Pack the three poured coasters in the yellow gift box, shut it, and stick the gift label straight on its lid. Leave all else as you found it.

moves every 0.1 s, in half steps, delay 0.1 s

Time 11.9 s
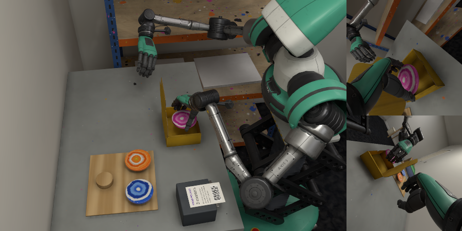C546 R473723532470587461541475412032t515523624i521570625m504570625r488571622l473573609e551708590 L512741486468595494517500401091t515505625i521398626m504400626r488403621l472404606e565728395

L496500526
L499498508502502501500
hold
hold
L491516501
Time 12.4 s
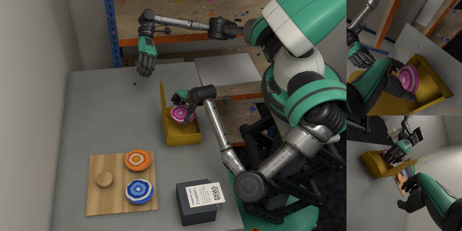C546 R473723531470587461541475412032t515523624i521570625m504570625r488571622l473573609e551708590 L511741492467594496514500401091t515505625i521398626m504400626r488403621l472404606e561728401

L482536503
L482558503
L489570501
L496568501
L500556500
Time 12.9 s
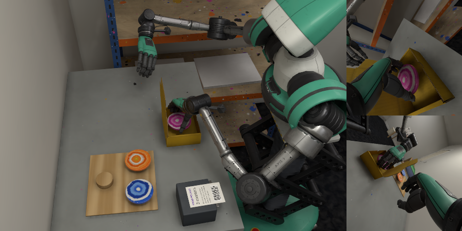C546 R473723532470587461541475412032t515523624i521570625m504570625r488571622l473573609e551708590 L508754492468595496514500401091t515505625i521399626m504400626r488403621l472404606e564731401

L500538500
L501526498t500489502i500510502l500499500
L500512500t500497501i500503501m500501500
Lt500501500i500499500m500499500r500499500
Li500498500m500498500r500498500l500499500
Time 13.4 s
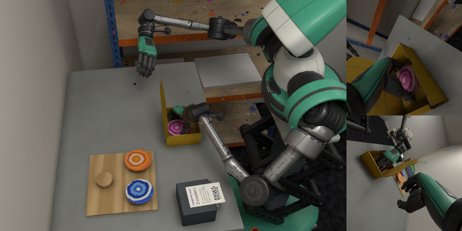C546 R473723531470587461541475412032t515523624i521570625m504570625r488571622l473573609e551708590 L508762492467594496514500401093t515506625i521398625m504400626r488403621l472403606e568733401

L500498500500498500500t500501500i500499500m500497500r500497500l500498499
Lt500502499i500497499m500497500r500497500l500498499
Lt500503499m500497500r500496500l500496498
Lt500503499i500498499m500497499r500493500l500493496
Lt500503499
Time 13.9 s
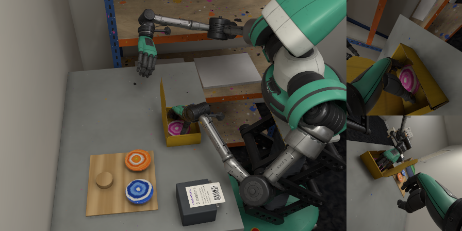C546 R473723532470587461541475412032t515523624i521570625m504570625r488571622l473573609e551708590 L508762492467594495515500401096t515508624i521396625m504396626r487398621l472400605e568734401

Lt500503499
Lm500499500
hold
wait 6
L502476501
L503450499
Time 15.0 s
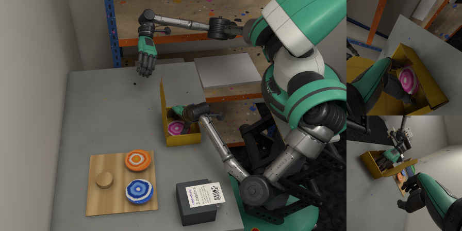C546 R473723531470587461541475412032t515523624i521570625m504570625r488571622l473573609e551708590 L508762492468594495515500401096t515512623i521398625m504394625r487393621l473397603e568734401

L503422499
L505408491r500501500
L517418459t500506497i500491496m500495497r500495497l499494496
L530444426i500490496
L530472400500496500500
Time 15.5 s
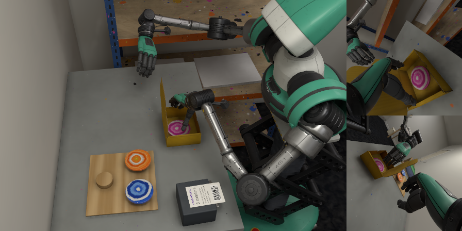C546 R473723532470587461541475412032t515523624i521570625m504570625r488571622l473573609e551708590 L510742487467594496515500401096t515515622i521395625m504391624r487391620l472395602e563728398

L522490392499492497500l500498498
L515498387499492497500i500496498l500498498
L513500387499492497500
L511500386501490498500l499496497
L504500388501490498500
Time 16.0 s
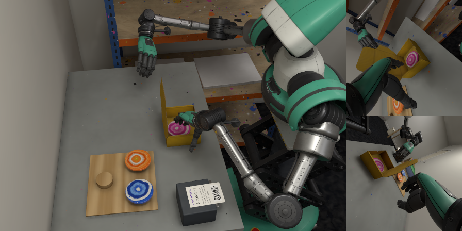C546 R473723532470587461541475412032t515523624i521570625m504570625r488571622l473573609e551708590 L515739458468595494521500402096t515518620i521392623m504389622r487388618l473395601e579722377

L484502390499490497500
L464502396499490497500l499498499
L438504411499490497500
L421506425499490497500l499497498
L408508439501490498500
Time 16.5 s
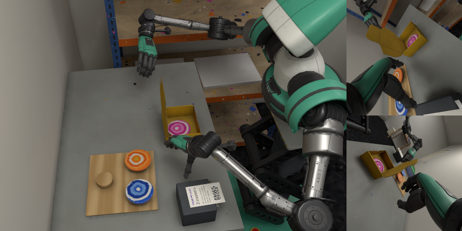C546 R473723531470587461541475412032t515523624i521570625m504570625r488571622l473573609e551708590 L506740432471595491529500404096t515518620i521392623m504389622r487388618l472393600e592713366

L401508448500490500500
L401508454498492499500l500498499
L406506460498492499500
L426506468500494500500
L448504477500496500500
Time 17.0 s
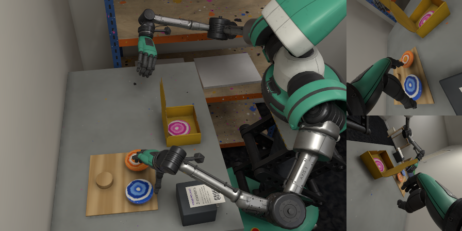C546 R473723531470587461541475412032t515523624i521570625m504570625r488571622l473573609e551708590 L481742419473596490537500407096t515518620i521392623m504389622r487388618l472390599e578716374

L472502489
L490498497497498501500
hold
hold
L497518497
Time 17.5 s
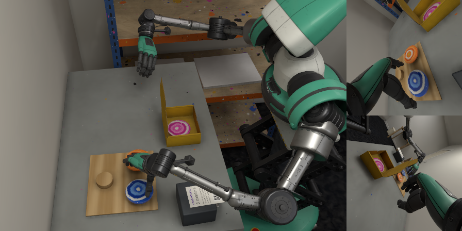C546 R473723532470587461541475412032t515523624i521570625m504570625r488571622l473573609e551708590 L476742417473596489538500408096t515518620i521392623m504389622r487388618l472390598e573716377

L492538493
L488554492
L488556492t500497502i500504502m500502502r500501501l500506504
L493552496t500492504i500506502m500508503r500507503l500510506
L499540497t500488504m500512503r500511503l500511506
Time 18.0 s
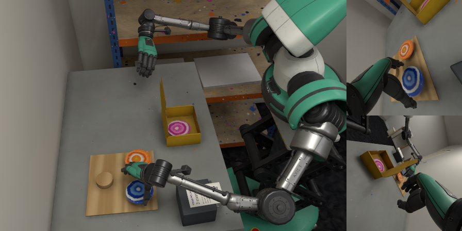C546 R473723531470587461541475412032t515523624i521570625m504570625r488571622l473573609e551708590 L474754415474596489538500408096t515516621i521395624m504390623r487389619l472394601e573718379

L500522500t500488502i500506500m500512501r500511502
Li500505500m500505500
Lt500504499i500501501m500499500r500506500l500502501
Lt501497501i500504502m500500501
Lt501489503i500508502m500503500r500502500
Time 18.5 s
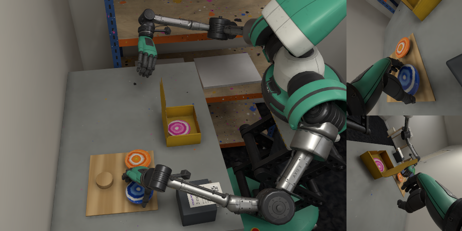C546 R473723531470587461541475412032t515523624i521570625m504570625r488571622l473573609e551708590 L474758415473596489538500408095t515509623i521399625m504400625r488403621l472403606e573720380

Lt500485503i500510502m500504500
L501496498t500485503
L500478500t501481504i500514501m500507500r500505500l501503502
L503456503l501504502
L513436519501502503500
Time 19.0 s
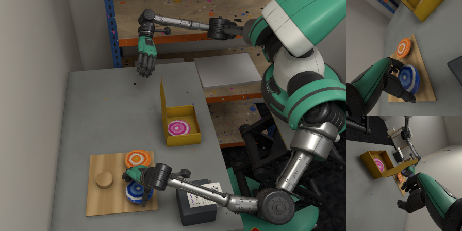C546 R473723531470587461541475412032t515523624i521570625m504570625r488571622l473573609e551708590 L474755415473596489538500408090t515507624i521402626m504403625r488407621l472405607e573720379

L526428536
L542440559500506500500
L557462577501508498500e512494489
L572478577501508498500
L584482566500508500500
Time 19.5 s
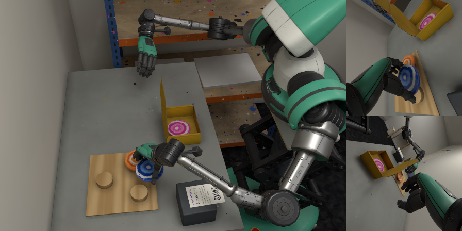C546 R473723532470587461541475412032t515523624i521570625m504570625r488571622l473573609e551708590 L484741429472596490534500406090t515507624i522402625m504403625r488409621l473408608e575717377

L594488549500508500500
L602494536503508499500
L602498535503506499500
L595500545501506498500
L568502570501508498500
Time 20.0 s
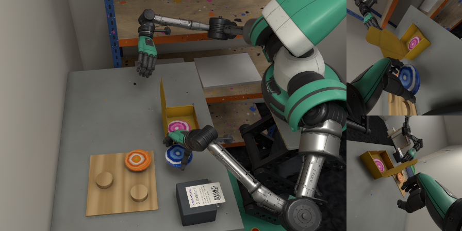C546 R473723531470587461541475412032t515523624i521570625m504570625r488571622l473573609e551708590 L509739441471595492528500404090t515507624i522402625m504403625r488409621l473408608e587716369

L538502592501510498500t500482503i499513501m501506500
L509502606500508500500
L491502608500508500500
L485502608500508500500
L485500606500508500500
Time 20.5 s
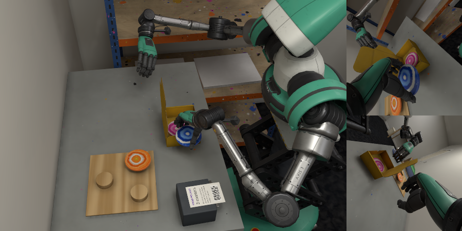C546 R473723532470587461541475412032t515523624i521570625m504570625r488571622l473573609e551708590 L515740466471596494521500402090t515507624i521402625m504403625r488409621l473408608e578723379

L486500605502508501500
L486500598502508501500
L488502578
L491500554502504501500
L496500526
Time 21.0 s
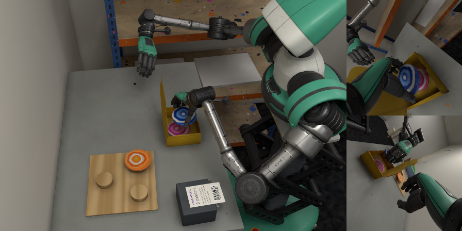C546 R473723532470587461541475412032t515523624i521570625m504570625r488571622l473573609e551708590 L512741490471596495515500401090t515507624i521402625m504403625r488409621l473408608e562727399

hold
hold
hold
L490514499
L479534500
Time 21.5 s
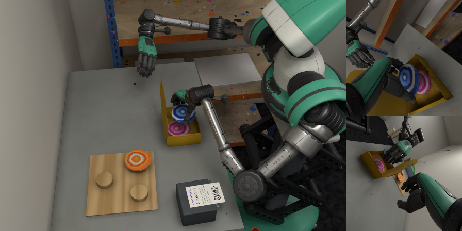C546 R473723531470587461541475412032t515523624i521570625m504570625r488571622l473573609e551708590 L511741492471596496514501401090t515507624i521402625m504403625r488409621l473408608e561727401

L480556498
L488568498
L494566498
L498554499t499483503i499513502
L500538500
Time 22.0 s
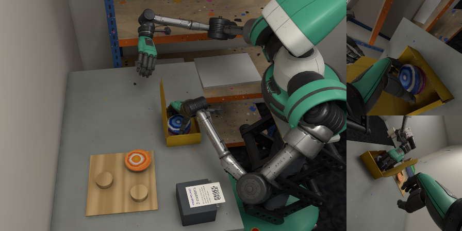C546 R473723531470587461541475412032t515523624i521570625m504570625r488571622l473573609e551708590 L507757492471596496514500401090t515507624i521402625m504403625r488409621l473408608e564731401

L500526500t499487502i499510501m501504500
L502512501t500495501i500503500m500501500
Lt501500500i500499500m500499500r500499500
L501502498498498499500t501501500i500499500m500499500r500498500l500499499
Lt500501500i500499500m500498500r500497500l500498499
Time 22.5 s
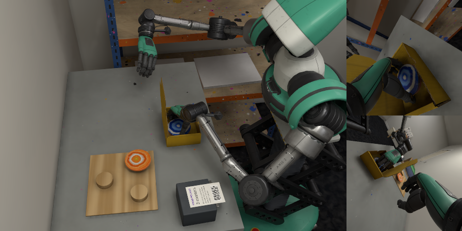C546 R473723532470587461541475412032t515523624i521570625m504570625r488571622l473573609e551708590 L507761492471596497514501401093t515509624i521400625m504402625r488408621l473408608e567733401

L500500500t500502499i500498500m500498500r500497500l500497499
Lt500505498i500496500m500493500r500493500l500495498
Lm500493500r500492500l499491496
Lt500502500i500497500r500489500l500493496
Lt500499501r500493500l499493497
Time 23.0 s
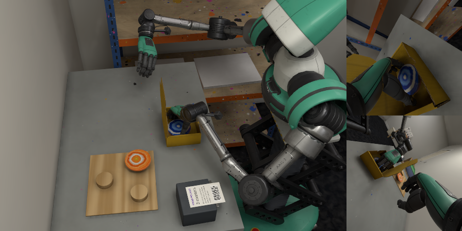C546 R473723531470587461541475412032t515523624i521570625m504570625r488571622l473573609e551708590 L507762492471596496515500401096t515514622i521395624m504395625r487399622l473400605e566733401

Lr500496500
hold
hold
hold
L502476501
L503450499
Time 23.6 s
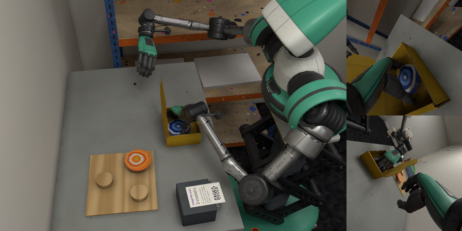C546 R473723531470587461541475412032t515523624i521570625m504570625r488571622l473573609e551708590 L507762492471596496515500401096t515512623i521395625m504394625r487393622l472396602e566733401

L503420497
L506408489t500503499i500496498m500497499r500498499l500497498
L520420458t500506497i500492496m500494497r500495497l500495497
L533446422t500506497
L532474399500498500500i500492496
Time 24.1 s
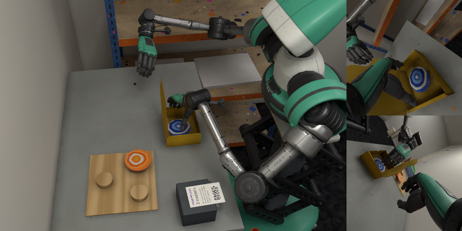C546 R473723532470587461541475412032t515523624i521570625m504570625r488571622l473573609e551708590 L509743488471596496515500401096t515516622i521394624m504391624r487391620l472393600e563727399

R501498498 L523490388500496500500i500494497
L518498384
L515500385499496497500
L513502385499494497500t500499500
L508502387498494499500
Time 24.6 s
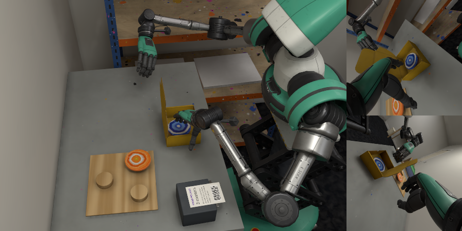C546 R473723531470587461541475412032t515523624i521570625m504570625r488571622l473573609e551708590 L515739460471596496517501402096t515518620i521391623m504388622r487388619l472391599e579721377

L485502395498492499500
L456502413500492500500
L424506455500492500500
L399508500498492499500
L392508531498494499500
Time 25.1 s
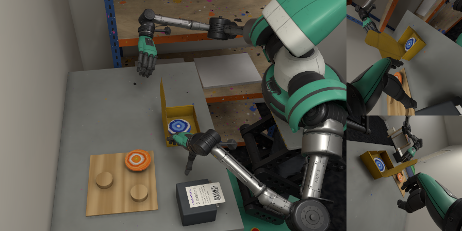C546 R473723531470587461541475412032t515523624i521570625m504570625r488571622l473573609e551708590 L507740437471596494524501403096t515517620i521391623m504388622r487388619l472391599e589715368

L392506543497494501500
L398506545499494502500
L405506543
L422504534499496502500
L443502526
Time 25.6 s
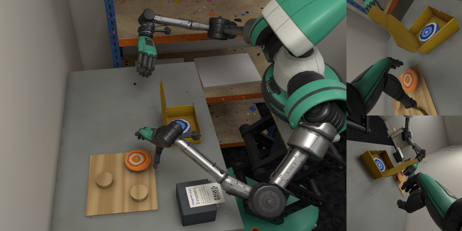C546 R473723532470587461541475412032t515523624i521570625m504570625r488571622l473573609e551708590 L480742446473596492529500404096t515517620i521391623m504388622r487388619l472391599e566719385

L470500516
hold
hold
hold
L497518497
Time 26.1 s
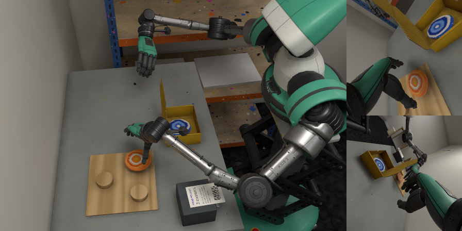C546 R473723532470587461541475412032t515523624i521570625m504570625r488571622l473573609e551708590 L473742449472596491530500405096t515517620i521391623m504388622r487388619l472391599e560718391

L491538495
L489554496
L489554496t500497502i500506503m500503502r500503502l500506504
L493550496t500492504i500508503m500509503r500508503l500510506
L499540497t500488503m500513502r500512502l500510506
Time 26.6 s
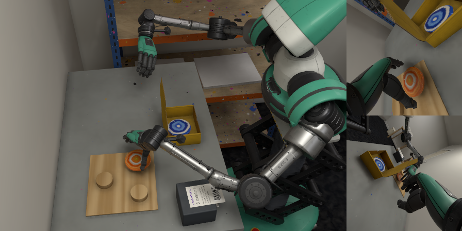C546 R473723531470587461541475412032t515523624i521570625m504570625r488571622l473573609e551708590 L470752449472596491530500405096t515517621i521392623m504388623r487389619l472392600e561721392

L502522501t500489502i500508501m500512501r500511501
L502508501t500498501i500504501m500497500r500505500l500501501
Lt500494502i500506501m500495500
L500500500t501485504i500508502m500498501
Lt501482503i500509502m500503501
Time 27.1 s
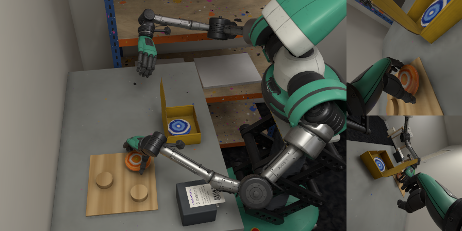C546 R473723532470587461541475412032t515523624i521570625m504570625r488571622l473573609e551708590 L470758448472596491530500405095t515508624i521400626m504396625r487401621l472402606e562723393

Lt502480503i500512501m500506501r500502500l501500500
L499498502t502482503i499514501r500504500l500501501
L499480502t502484503i499515502r500503500
L503458499i499514502
L516436488m500502500
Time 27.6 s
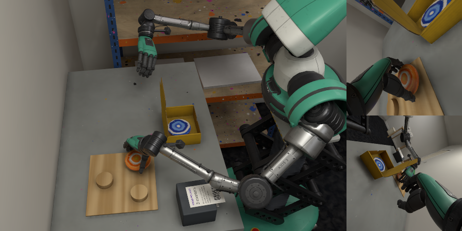C546 R473723531470587461541475412032t515523624i521570625m504570625r488571622l473573609e551708590 L470756448472596491530500405090t515505625i521400625m504400626r488405621l472404606e562722393

L534426477500502500500
L558438462500504500500
L578460451500504500500
L594478456500506500500e572490431
L601484471
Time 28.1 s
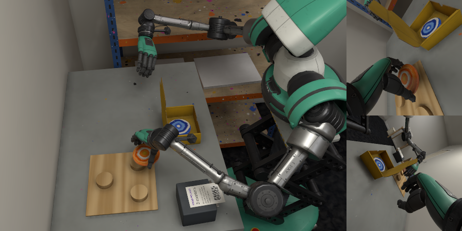C546 R473723532470587461541475412032t515523624i521570625m504570625r488571622l473573609e551708590 L481742441471595492528500404090t516505625i521400625m504400626r488405621l472404606e569719383

L606490491501504498500
L606496509501504498500
L602500530501506498500
L589500549
L561502574501506498500
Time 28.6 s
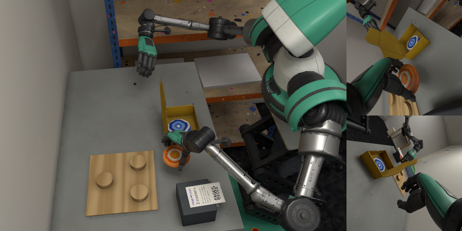C546 R473723531470587461541475412032t515523624i521570625m504570625r488571622l473573609e551708590 L508739440470595493524500403090t516505625i521400625m504400626r488405621l472404606e588716369

L531504594501506498500t499484503i499515502
L505502604501506498500
L491502608500506500500
L485502606500506500500
L484502604
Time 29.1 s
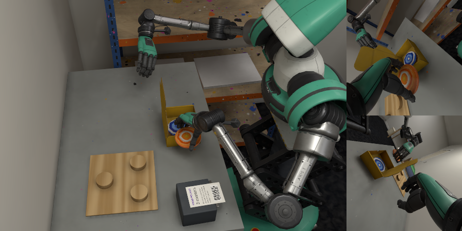C546 R473723532470587461541475412032t515523624i521570625m504570625r488571622l473573609e551708590 L515740464471595494519500402090t514505625i521400625m504400626r487405621l472404606e577723379

L484500602500504500500
L486500596502506501500
L488500576
L492502552502502501500t501484503
L496500526
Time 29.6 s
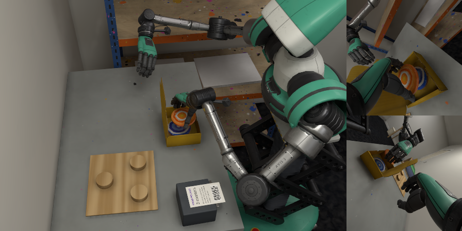C546 R473723532470587461541475412032t515523624i521570625m504570625r488571622l473573609e551708590 L512741489471596495515500401090t514505625i521400625m504400626r488405621l472404606e562727399

hold
hold
hold
hold
L492514498
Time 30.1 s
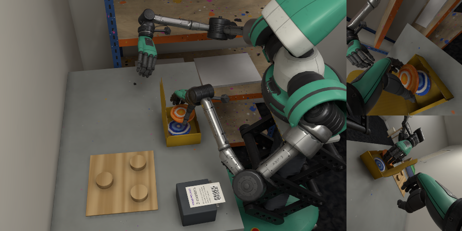C546 R473723531470587461541475412032t515523624i521570625m504570625r488571622l473573609e551708590 L511741492471596496515500401090t515506625i521400625m504400626r488405621l472404606e560727401

L485532495
L484552497
L490560499
L496558499
L500546500
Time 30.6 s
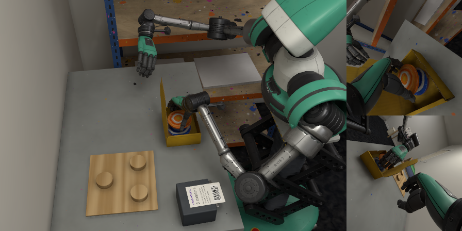C546 R473723531470587461541475412032t515523624i521570625m504570625r488571622l473573609e551709590 L508751492471596496515500401090t515506625i521400625m504400626r488405621l472404606e563730401

L500532500t502485503
L500522500499500502500t501489502i499511502
Lt500496501i500504501m500501500
Lt499500500i500499500m500499500r500499500
Lt500501500i500499500m500498500r500498500l500499499
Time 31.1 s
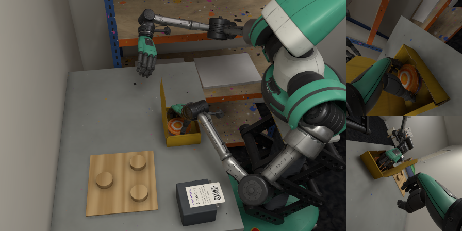C546 R473723532470587461541475412032t515523624i521570625m504570625r488571622l473573609e551708590 L508759492470595496514500401091t515506625i521400625m504400626r488405621l472404606e566732401

Lt500501499i500498500m500497500r500497500l500498499
L500500500t500502499m500497500r500497500l500497499
Lt500503499i500497500m500497500r500497500l500497499
Li500496499m500497500r500495500l500496498
Lr500492500l500496498
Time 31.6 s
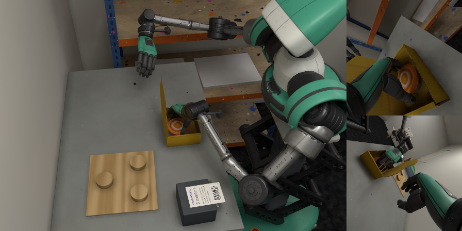C546 R473723532470587461541475412032t515523624i521570625m504570625r488571622l473573609e551708590 L508759492470595496514500401096t515509624i521396625m504396626r487401621l472401605e566732401

Lt500502500l500496498
Lm500499499
hold
Li500501500
hold
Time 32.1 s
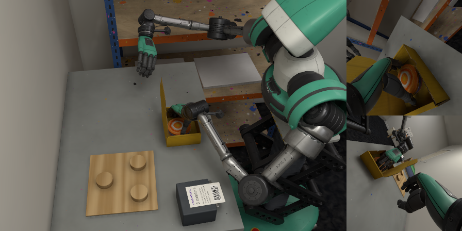C546 R473723532470587461541475412032t515523624i521570625m504570625r488571622l473573609e551708590 L508759492470595496514500401096t515512623i521393624m504394625r487393621l472396602e566732401

hold
hold
hold
R501500498500498500500 L501476498
R499502496 L501450498
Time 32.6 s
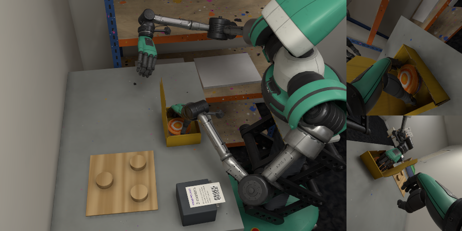C546 R473723532470587461541475412032t515523624i521570625m504570625r488571622l473573609e551708590 L508759492470595496514500401096t515512623i521394624m504394625r487393621l472396602e566732401

R500502494500498500500 L504424493
R501502492500498500500 L510412480t500498500m500502500r500503500l500502501
R499500491500496500500 L521426448500502500500t500493501i500505501m500508500r500508500l500506503
R499502489 L528450417504502501500t500490501i500509501m500513500r500512500l500510505
R500502487500496500500 L527468395508504502500t500489501i500508501m500513500r500512500l500511504
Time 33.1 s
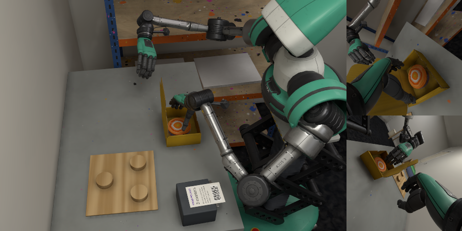C546 R472724530471587460544475414032t515523624i521570625m504570625r488571622l473573609e549709589 L511741484470595496514501401093t515507624i521398625m504399625r487399622l473403606e563727397

R500502485502496501500 L520474389509508505500t500488500i500510500m500512500r500512500l500512502
R498502487502494501500 L511476386510508507500t500488500i500513500m500512500r500512500l500510501
R498502487500494500500 L505478386510508507500t500488500i500513500m500512500r500512500l500511500
R500502487e493496496 L494478387510508507500t500488500i500513500m500512500r500512500l500511500
R500504487500496500500 L481478389510508507500t500489500i500513500m500512500r500512500l500505500
